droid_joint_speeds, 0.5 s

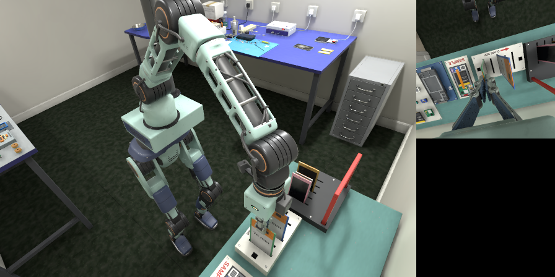R joints 3 39 -9 86 7 56 -17, 582 -91 147, 0 0 -100, -5 100 0, 2. Torso joints 407. Base. Camera 733 -361 746, -57 47 -67, 71 70 -10

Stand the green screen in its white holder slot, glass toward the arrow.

[0.00, 0.03, 0.01, 0.02, 0.00, -0.05, 0.00, 1.00, 0.000, 0.000, 0.000, 0.000]
